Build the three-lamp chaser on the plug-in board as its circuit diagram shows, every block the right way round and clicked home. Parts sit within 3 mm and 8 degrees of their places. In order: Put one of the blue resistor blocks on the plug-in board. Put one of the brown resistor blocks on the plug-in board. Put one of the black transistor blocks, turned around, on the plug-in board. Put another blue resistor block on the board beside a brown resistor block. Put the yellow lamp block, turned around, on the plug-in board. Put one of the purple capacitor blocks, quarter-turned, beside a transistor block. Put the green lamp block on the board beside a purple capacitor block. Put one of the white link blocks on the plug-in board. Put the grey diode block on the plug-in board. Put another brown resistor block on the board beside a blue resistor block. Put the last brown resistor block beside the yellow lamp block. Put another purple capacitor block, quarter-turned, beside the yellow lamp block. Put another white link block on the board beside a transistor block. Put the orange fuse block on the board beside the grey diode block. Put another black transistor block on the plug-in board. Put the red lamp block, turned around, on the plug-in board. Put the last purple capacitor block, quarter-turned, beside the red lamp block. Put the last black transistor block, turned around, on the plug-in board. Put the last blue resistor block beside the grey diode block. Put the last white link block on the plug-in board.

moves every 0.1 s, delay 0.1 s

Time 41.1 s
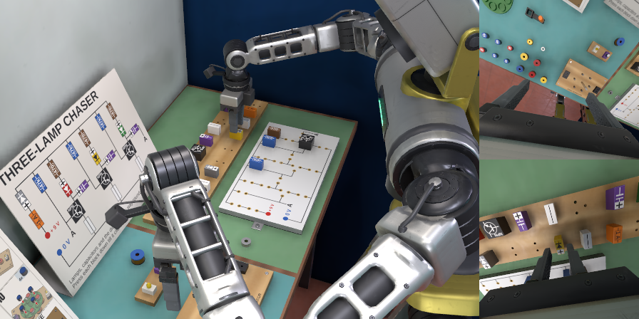C540 R497725551500600499536500593030e568655553 L476678388500600500512500599110e508649329

hold
R499509501
R499518501
R500518500
R500511500
R500505500
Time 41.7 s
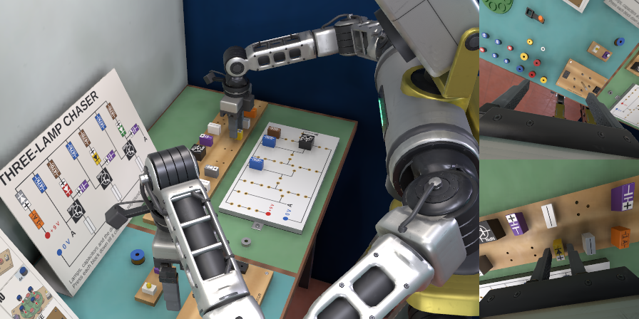C540 R497731551500600500536500593030e567658552 L476678388500600500512500599110e508649329

hold
hold
R500500500500500500470
hold
hold
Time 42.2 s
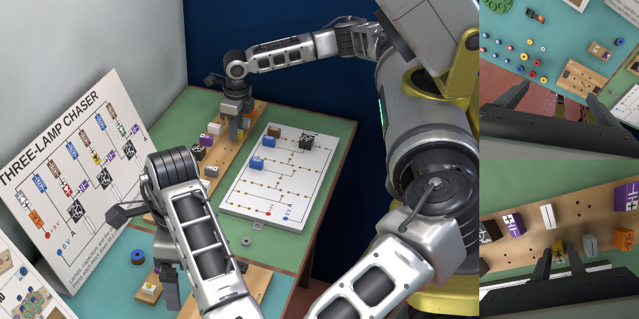C540 R497732551500600500536500593015e567658552 L476678388500600500512500599110e508649329

hold
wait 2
R500493500e500492503
R500486500e501490504
R500479500
R501477499500499500500
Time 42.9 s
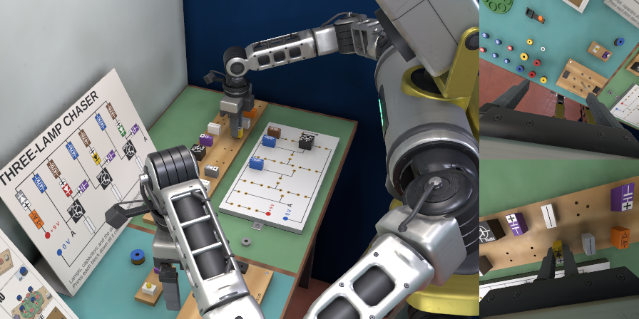C540 R497728551500600500536500593015e567655553 L476678388500600500512500599110e508648329

R502477498500494500500
R504481496500486500500
R507489493500475500500
R511496490500465500500
R514501488500455500500
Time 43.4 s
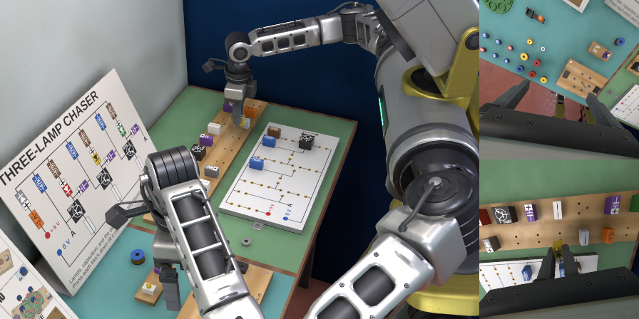C540 R499718549500600500509500600015e571649555 L476678388500600500512500599110e508648329

R516501486500450500500
R516500485500448499500
R516500485500447499500
R516500485500446500500
R517500485500446500500
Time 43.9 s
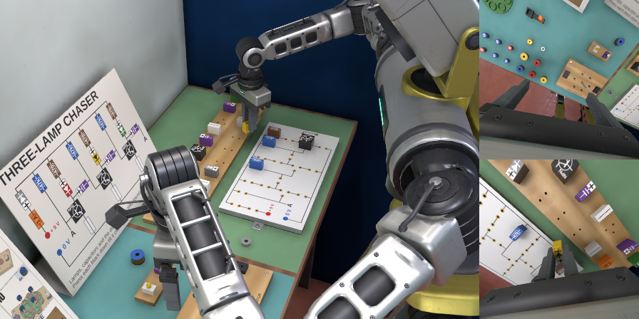C540 R507719542500600500433500574015e574644557 L476678388500600500512500599110e508648329

R516500485500447500500
R516500485500447500500
R516500485499447500500
R516500485500447500500
R516500485500447500500
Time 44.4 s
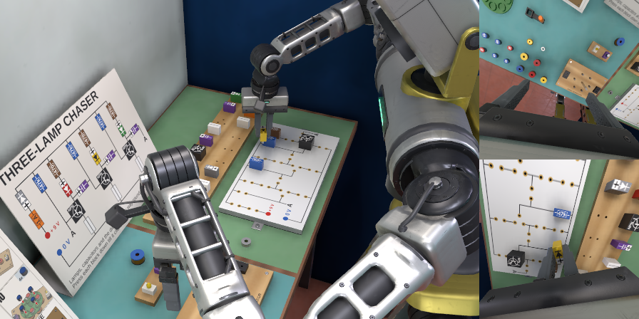C540 R516719533500600500403500476015e579637558 L476678388500600500512500599110e508648329

R516500485500448500500
R514500487500453500500
R512501489500460500500
R509505492500472499500
R505510495500483500500
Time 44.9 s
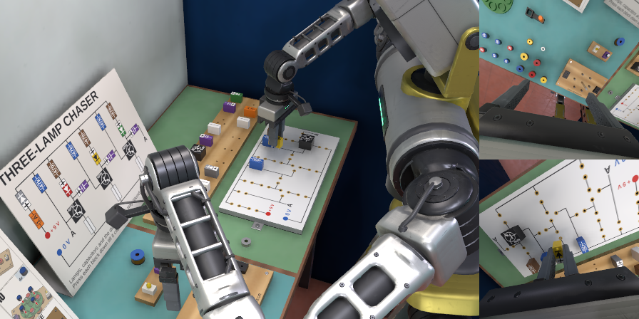C540 R523719526500600500454500411015e580634558 L476678388500600500512500599110e508648329

R502516497500491500500
R501519499
R501514500
hold
hold
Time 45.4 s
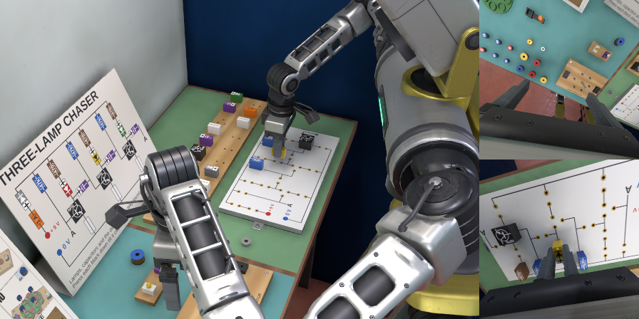C540 R524726525500600500464500407015e580639558 L476678388500600500512500599110e508648329

hold
R499502501
R499505501
R499508500
R500510500
R500511499
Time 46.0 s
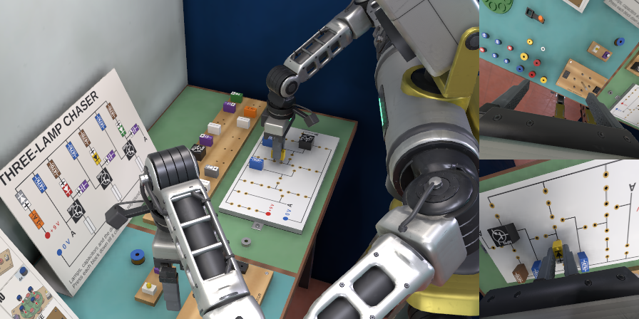C540 R524729525500600500464500407015e579641557 L476678388500600500512500599110e508648329

R500511500
R500507500
hold
R500502500
R500500500
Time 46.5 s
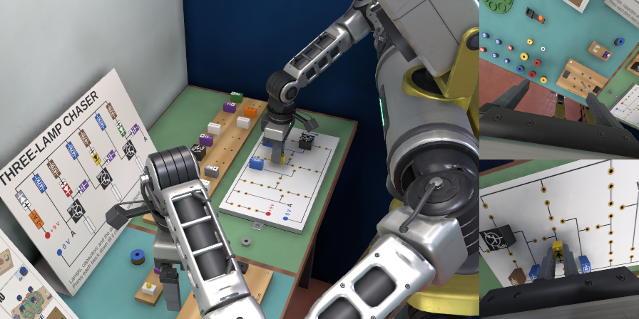C540 R524731525500600500464500407015e579642557 L476678388500600500512500599110e508648329

R500499500
hold
hold
R499499500500500500515
hold
hold
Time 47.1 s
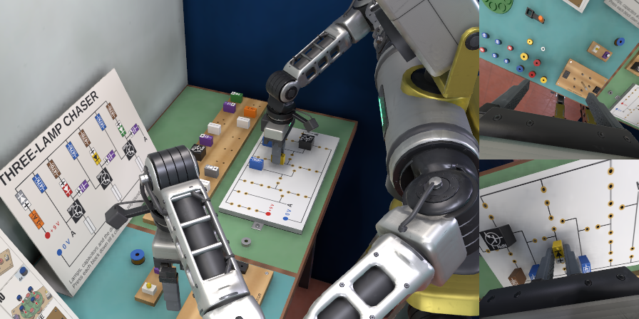C540 R524731525500600500464500407030e579642557 L476678388500600500512500599110e508648329

hold
R501494500
R501484500
R499481503500504500500
R496486506500510500500
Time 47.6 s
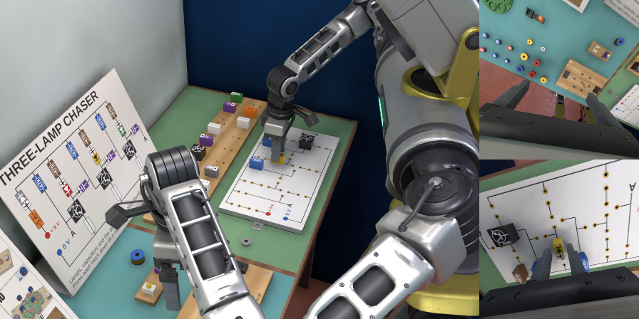C540 R524726525500600500463500407030e579640558 L476678388500600500512500599110e508648329

R492493512500519500500
R489497520500530500500
R486500526500541500500
R482500530500548500500
R481500532500552500500
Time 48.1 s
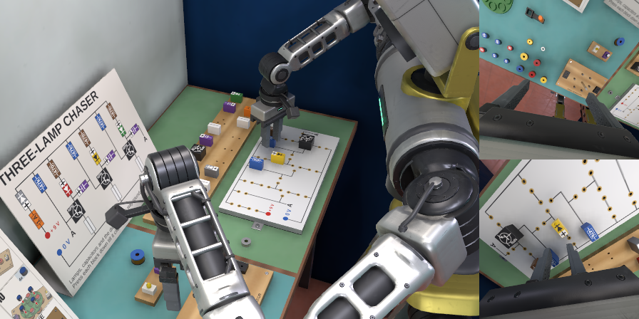C540 R518724537500600500416500446030e579638558 L476678388500600500512500599110e508648329

R481500534500553500500
R481500534500553500500
R481500534500553500500
R481500534500553500500
R481500534501553500500e486511497
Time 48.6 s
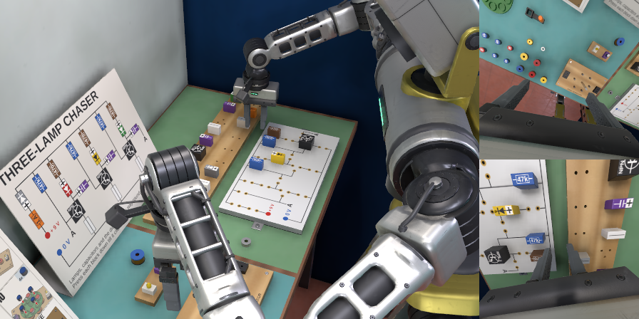C540 R509724553500600499405501530030e577642557 L476678388500600500512500599110e508648329

R481500533501553500500e485512496
R480500533501553500500
R481500533500553500500
R481500534500553501500
R482500532501550500500
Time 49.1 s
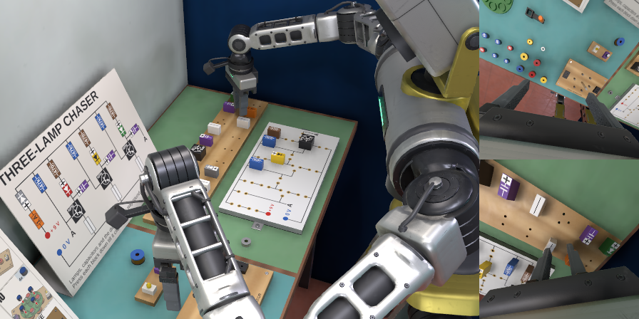C540 R499724571500600499472501596030e568650555 L476678388500600500512500599110e508648329

R484500527501543500500
R488501521501533500500
R492503515501522500500
R495503508501512500500
R498502503500505500500
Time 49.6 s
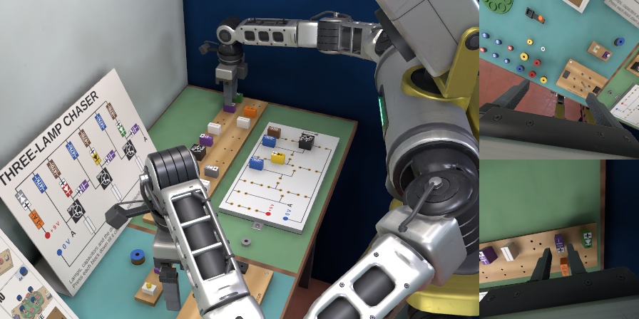C540 R493725583500600500535500594030e555656550 L476678388500600500512500599110e508648329

hold
R500500500
hold
R500505500
R499514500
R499519500
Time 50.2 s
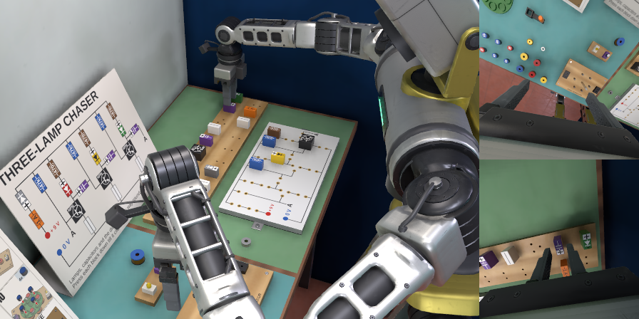C540 R492726583500600500536500593030e553657549 L476678388500600500512500599110e508648329

R499514500
R500507500
hold
R500501500
R500501500501500500470
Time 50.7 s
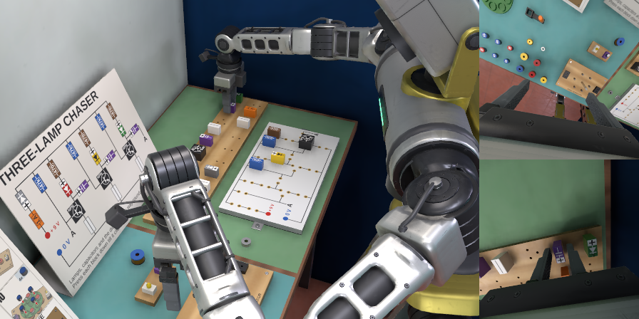C540 R492731583500600500536500593030e552658547 L476678388500600500512500599110e508648329

hold
R500500500500500500500
hold
hold
hold
R500493500
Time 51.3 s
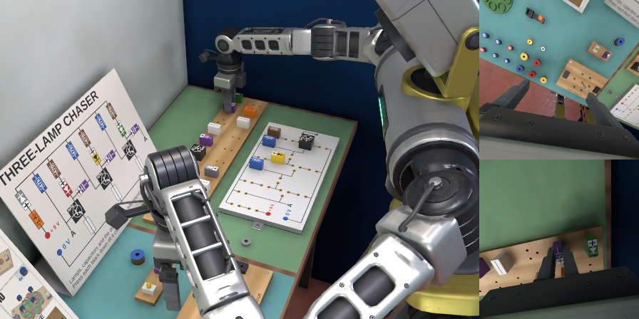C540 R492732583500600500536500593015e552659547 L476678388500600500512500599110e508648329

R500486500
R500479501
R502476500500501500500
R506477497500505500500
R513482493500511500500
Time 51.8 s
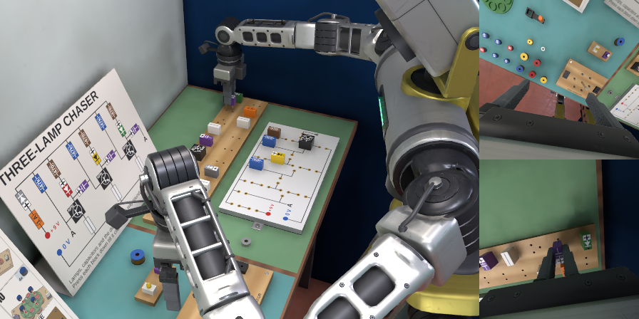C540 R493722583500600500537500593015e557655551 L476678388500600500512500599110e508648329

R523489487499520500500
R532496482499529500500
R540500478500536500500e544467515
R545500474499540500500
R548500472499542500500
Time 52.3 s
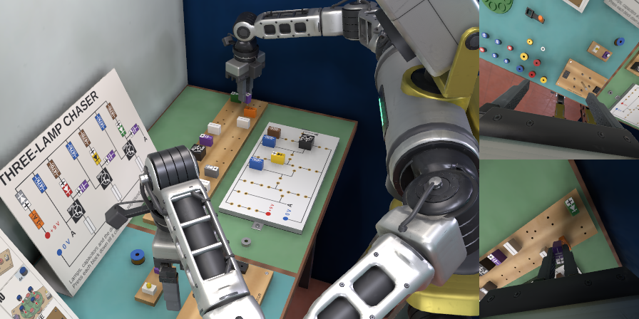C540 R508719574500600501576499565015e577640558 L476678388500600500512500599110e508648329

R548500472499543500500
R548501472499543500500
R547501473499543500500
R542500476499538500500
R535500480499532500500
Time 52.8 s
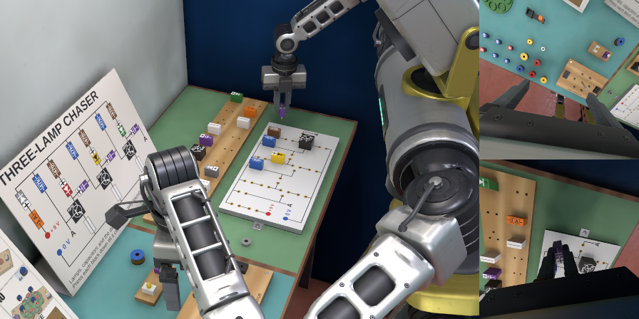C540 R530719560500600501600500501015e583615557 L476678388500600500512500599110e508648329

R525505486499523500500
R516511492500514500500
R507517496500507500500
R502519499
R500513500
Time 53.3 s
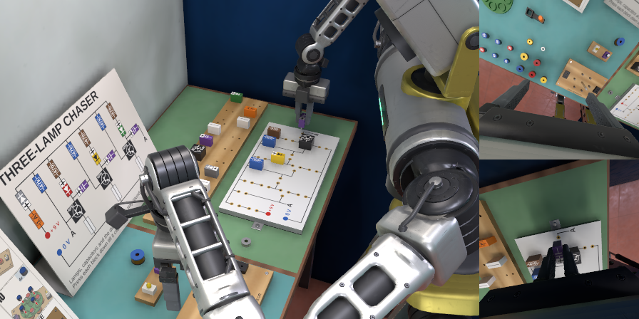C540 R542724553500600500593500464015e583611556 L476678388500600500512500599110e508648329

hold
hold
hold
R500503501
R500506501
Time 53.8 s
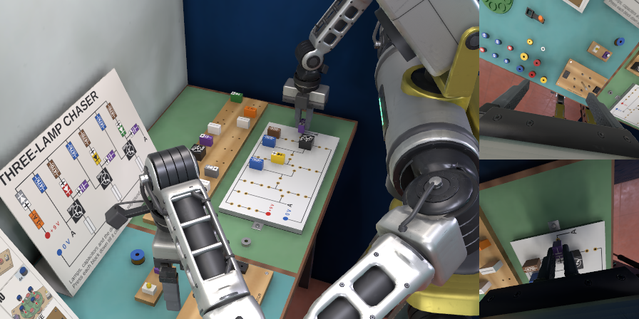C540 R542726553500600500593500464015e583612557 L476678388500600500512500599110e508648329

R500509500
R500510500
R500511500
R500510500
R500507500
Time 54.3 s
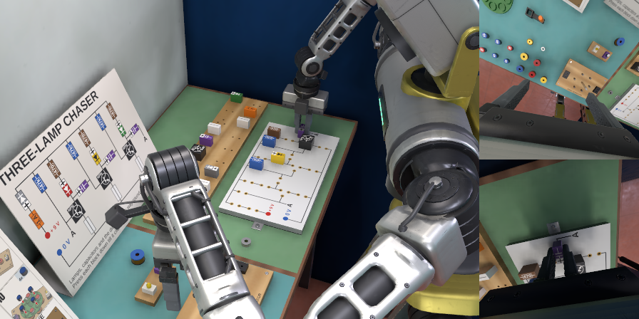C540 R542731553500600500593500464015e583616557 L476678388500600500512500599110e508648329

hold
R500502500
R500500500
R500499500
hold
hold
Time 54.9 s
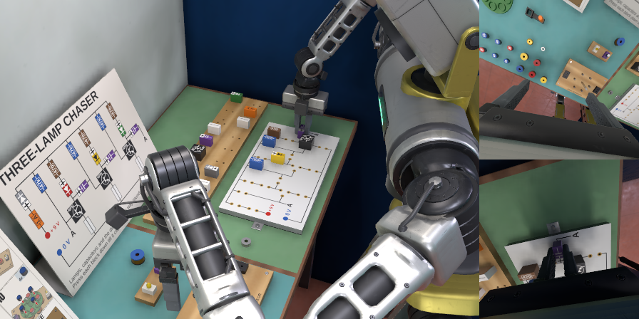C540 R542731553500600500593500464015e583617558 L476678388500600500512500599110e508648329

R500499500500500500515
hold
hold
hold
R500494500
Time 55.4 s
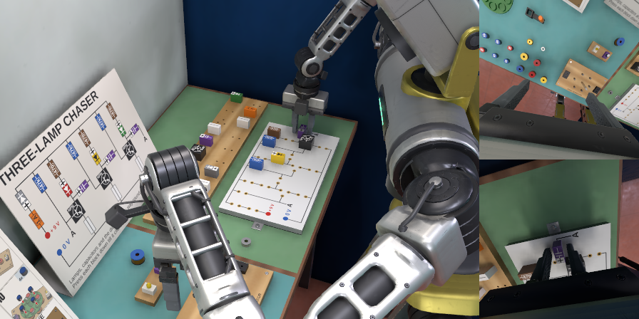C540 R542731553500600500593500464030e583617558 L476678388500600500512500599110e508648329

R500484500
R497480503500497500500
R492485507500492500500
R484493515500485500500
R475498523500476500500
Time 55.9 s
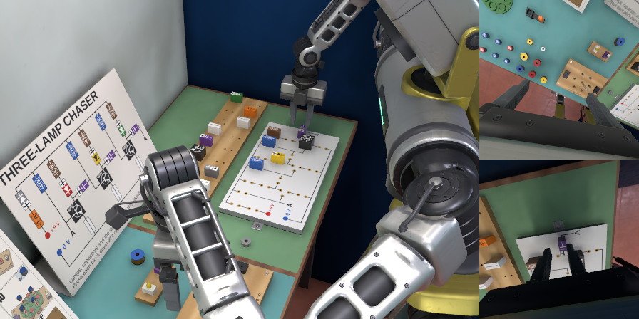C540 R539724557500600500597500475030e583612557 L476678388500600500512500599110e508648329

R467500530500468500500
R461500535500461500500
R458500539500458500500
R457500540501457500500
R458501540501457500500
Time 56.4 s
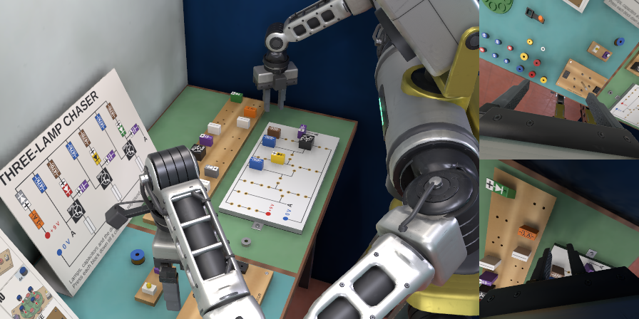C540 R521724574500600499594500535030e582629558 L476678388500600500512500599110e508648329

R458501540501457500500
R460501537501460500500
R465500532501465500500
R473501525501472500500
R481503517502481500500
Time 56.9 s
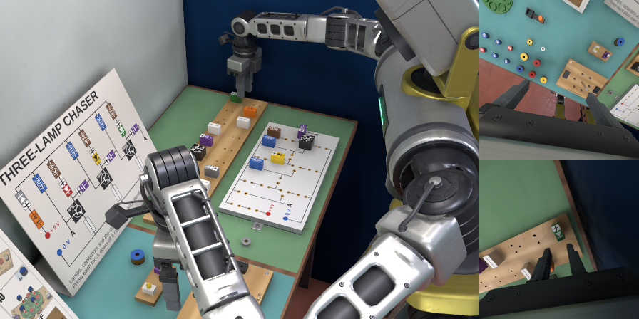C540 R500724593500600498545502589030e555654550 L476678388500600500512500599110e508648329

R489503510502489500500
R496501506
hold
hold
hold
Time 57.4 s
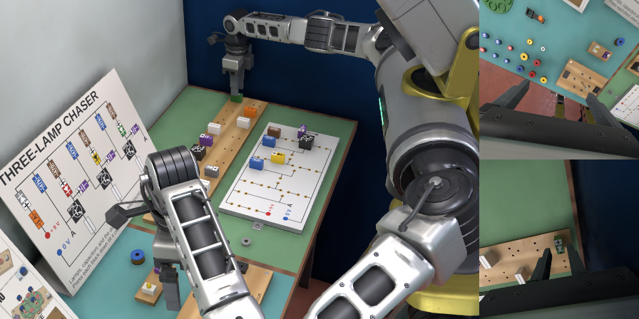C540 R498725596500600499536500593030e548654548 L476678388500600500512500599110e508648329

R499510501
R498518501
R498517500
R500510500
R501505500
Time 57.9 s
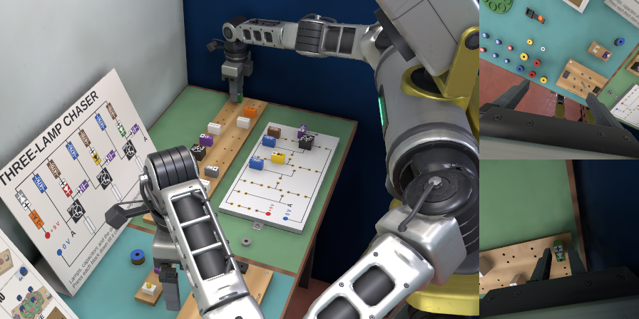C540 R497731596500600499536500593030e543655545 L476678388500600500512500599110e508648329

hold
hold
R499500500500500500470
hold
hold
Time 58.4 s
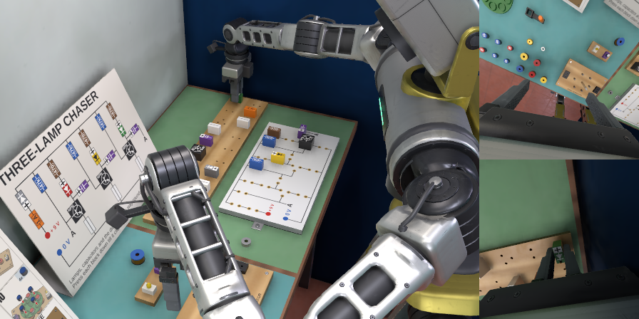C540 R497732596500600500537500593015e541655544 L476678388500600500512500599110e508648329

hold
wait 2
R500493501
R500486501
R500479500
R501476499
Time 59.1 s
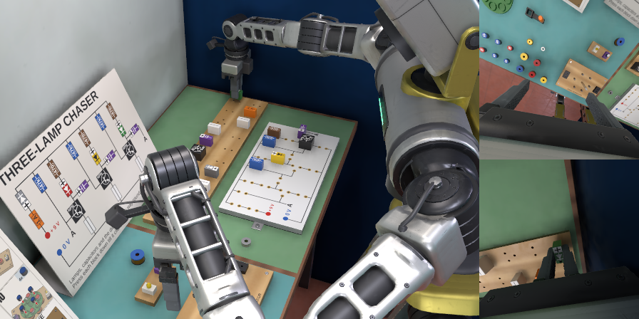C540 R497726596500600500536500593015e546654547 L476678388500600500512500599110e508648329

R505478495
R509482489e534492516
R517489479e543490518
R524496470500500500500
R529499462
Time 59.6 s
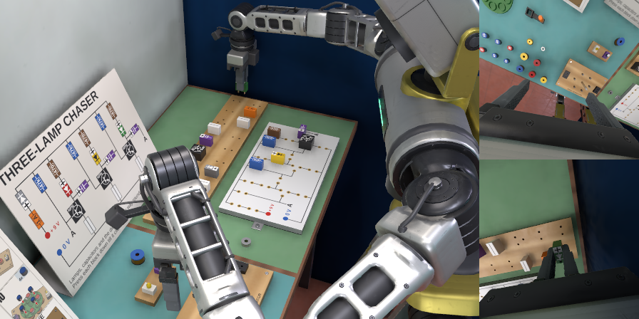C540 R502719590500600501536499593015e561651553 L476678388500600500512500599110e508649329

R533500457
R534500455
R535501454
R535501454
R534501456
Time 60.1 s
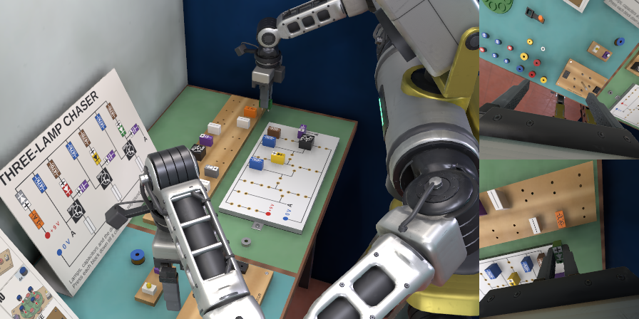C540 R519719567500600501536499593015e581631558 L476678388500600500512500599110e508648329

R531500460
R526501467499500500500
R518505477
R511510486
R505517493
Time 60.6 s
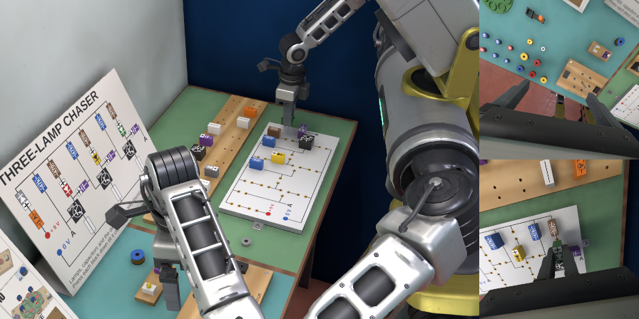C540 R533721549500600500536500593015e584615557 L476678388500600500512500599110e508648329

R501520498
R500513501
R500504501
R500500500
hold
R500501500
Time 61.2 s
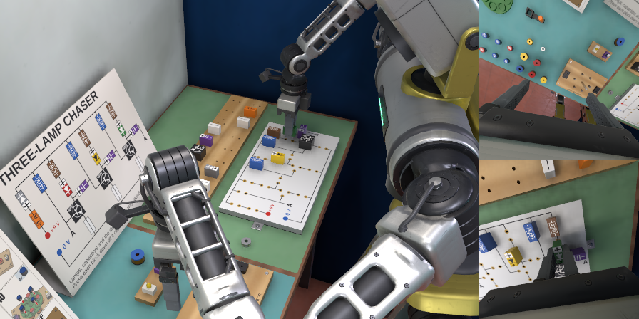C540 R533726548500600500536500593015e583620558 L476678388500600500512500599110e508648329

R500503500
R501505500
R501508500
R500510500
R500511500
